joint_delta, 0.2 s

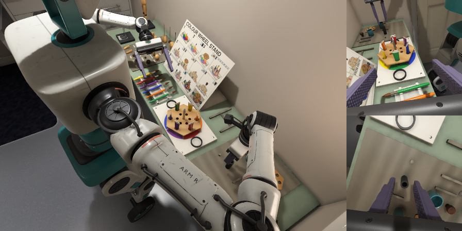R joints 93 86 -107 113 -93 75 -65, 360 -414 104, 1 6 -100, 100 4 1, 42. L joints 60 57 -77 97 136 -64 91, 384 97 165, -25 -85 -47, -96 29 0, 128. Torso joints 374. Base. Camera -13 -482 787, 38 44 -82, 77 -63 2

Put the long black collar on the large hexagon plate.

R501490502502477519509500 B500500500
